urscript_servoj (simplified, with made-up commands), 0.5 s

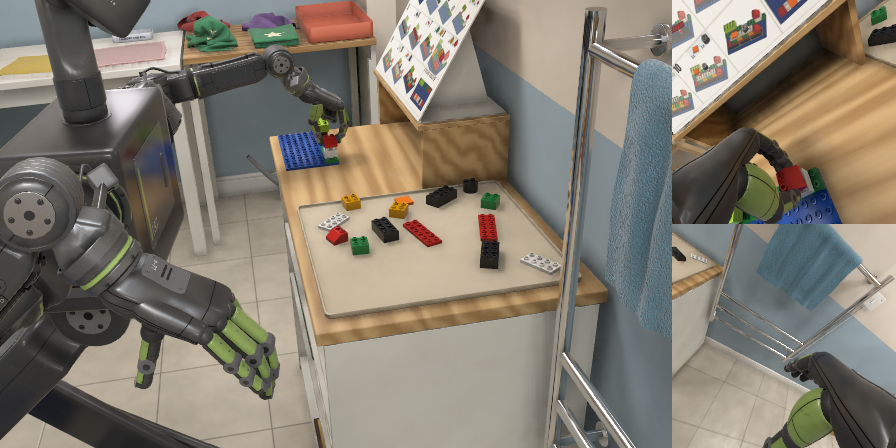R joints 117 115 -68 129 -79 97 -164, 240 -439 243, 0 0 -100, 100 0 0, 96, tips 15 -12 123, 21 106 124, 4 106 125, -13 107 122, -28 104 102. L joints 123 110 -115 92 80 -60 -2, 343 640 58, -1 1 -100, -97 -26 0, 25, tips 17 -25 124, 22 -65 126, 7 -65 125, -10 -43 56, -22 -42 51. Torso joints 303. Base. Camera 391 -976 679, -3 88 -47, 100 0 -6
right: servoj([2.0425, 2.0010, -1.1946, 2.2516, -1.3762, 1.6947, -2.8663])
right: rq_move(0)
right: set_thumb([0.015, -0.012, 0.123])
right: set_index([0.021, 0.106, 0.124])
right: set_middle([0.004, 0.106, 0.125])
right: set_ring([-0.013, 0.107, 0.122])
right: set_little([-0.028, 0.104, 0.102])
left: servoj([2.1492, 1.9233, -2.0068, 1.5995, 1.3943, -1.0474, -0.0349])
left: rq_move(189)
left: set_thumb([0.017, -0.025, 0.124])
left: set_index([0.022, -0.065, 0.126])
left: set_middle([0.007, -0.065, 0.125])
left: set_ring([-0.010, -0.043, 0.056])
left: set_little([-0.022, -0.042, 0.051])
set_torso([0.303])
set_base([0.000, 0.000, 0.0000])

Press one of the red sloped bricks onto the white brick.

left: servoj([2.1471, 1.9201, -2.0101, 1.6031, 1.3952, -1.0433, -0.0318])
left: rq_move(228)
left: set_thumb([0.020, -0.067, 0.105])
left: set_index([0.020, -0.041, 0.117])
left: set_middle([0.006, -0.046, 0.116])
left: set_ring([-0.010, -0.044, 0.056])
left: set_little([-0.021, -0.041, 0.052])
set_base([0.000, 0.000, -0.0001])
